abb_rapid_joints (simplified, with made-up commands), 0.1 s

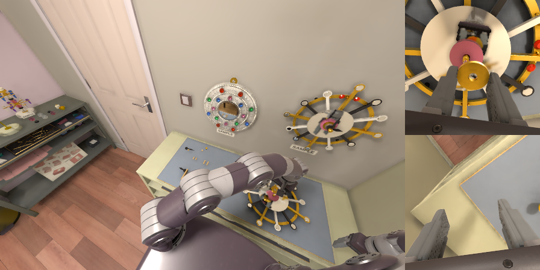R joints 50 25 27 103 0 24 -24, 290 -466 914, 0 0 -100, 44 90 0, 67. L joints -45 52 24 48 -2 53 21, 451 -196 914, 6 -2 -100, 43 90 1, 40. Torso joints 734. Base. Camera 16 29 1613, 64 29 -71, 41 -91 0
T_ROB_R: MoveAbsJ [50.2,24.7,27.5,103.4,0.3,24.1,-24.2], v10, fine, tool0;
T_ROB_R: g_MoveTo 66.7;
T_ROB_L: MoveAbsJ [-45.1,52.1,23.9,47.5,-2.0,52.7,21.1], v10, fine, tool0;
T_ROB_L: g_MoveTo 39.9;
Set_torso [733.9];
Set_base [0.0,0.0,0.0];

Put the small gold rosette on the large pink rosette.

T_ROB_R: MoveAbsJ [50.2,24.7,27.5,103.4,0.4,24.2,-24.2], v10, fine, tool0;
T_ROB_L: MoveAbsJ [-46.3,53.1,23.2,46.6,-1.9,53.0,21.2], v150, fine, tool0;
T_ROB_L: g_MoveTo 30.2;
